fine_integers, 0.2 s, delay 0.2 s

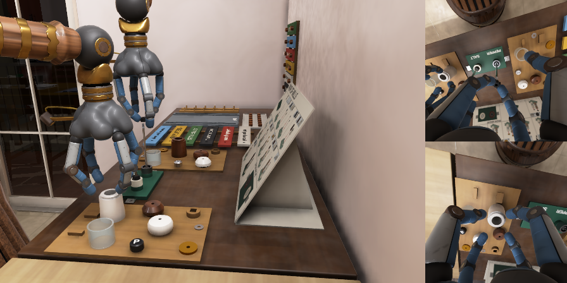R 558 -184 100, 1 0 -100, 57 82 0, 66, tips 0 -43 179, 43 0 179, 0 43 179, -43 0 179. L 564 44 198, 0 0 -100, -51 86 0, 163, tips 0 93 179, 14 -2 180, 0 -90 179, -18 0 181. Base. Camera 863 -802 390, -11 95 -30, 99 11 -1
55757,-18431,9995,9400,29895,31,6575,0,-4274,17906,4304,-1,17866,6,4261,17877,-4310,11,17861,56442,4374,19848,-8285,30255,5,16279,0,9271,17905,1355,-206,18037,0,-8969,17885,-1780,-42,18095,0,0,0

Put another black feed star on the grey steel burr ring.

55772,-18213,10012,9403,29898,39,6548,0,-4210,17905,4262,-2,17843,6,4259,17879,-4324,10,17843,56472,4539,19800,-8286,30254,14,16314,0,9293,17902,1056,-241,17888,1,-9014,17913,-1609,-15,17980,-2,0,-1
